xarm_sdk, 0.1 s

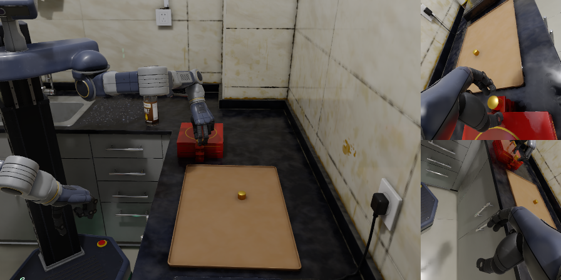R 510 -29 91, 0 0 -100, -34 94 0, 63, tips 15 8 124, 24 85 125, 7 85 125, -10 40 66, -21 39 60. L 315 508 91, 0 0 -100, -97 26 0, 42, tips 15 -18 124, 24 -75 125, 6 -75 125, -10 -40 64, -22 -40 58. Base. Camera 1284 -181 684, -71 54 -45, 61 79 0
right.set_servo_cartesian([509.6, -29.3, 90.6, 179.9, -0.3, -160.3])
right.set_gripper_position(555)
right.move_thumb(14.6, 7.5, 124.4)
right.move_index(24.2, 85.2, 125.4)
right.move_middle(6.6, 85.2, 125.3)
right.move_ring(-9.6, 40.4, 66.3)
right.move_little(-21.4, 39.3, 59.8)
left.set_servo_cartesian([314.7, 507.6, 91.4, 180.0, -0.2, -104.9])
left.set_gripper_position(369)
left.move_thumb(15.4, -18.2, 124.1)
left.move_index(24.1, -74.7, 124.9)
left.move_middle(6.3, -74.9, 125.3)
left.move_ring(-9.7, -40.1, 63.7)
left.move_little(-22.1, -39.6, 57.9)
base.move(0.0, 0.0, 0.0)

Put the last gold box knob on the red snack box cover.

right.set_servo_cartesian([509.5, -29.5, 90.8, 179.8, -0.3, -160.3])
right.move_thumb(14.7, 8.0, 124.4)
right.move_index(24.2, 84.6, 125.5)
right.move_middle(6.5, 85.4, 125.4)
right.move_little(-21.3, 39.4, 59.5)
left.set_servo_cartesian([326.3, 506.0, 110.6, 180.0, -0.3, -104.4])
left.set_gripper_position(372)
left.move_thumb(15.2, -18.3, 124.1)
left.move_index(24.0, -74.8, 124.9)
left.move_middle(6.3, -75.0, 125.3)
left.move_ring(-9.8, -40.1, 65.7)
left.move_little(-22.0, -39.5, 59.0)
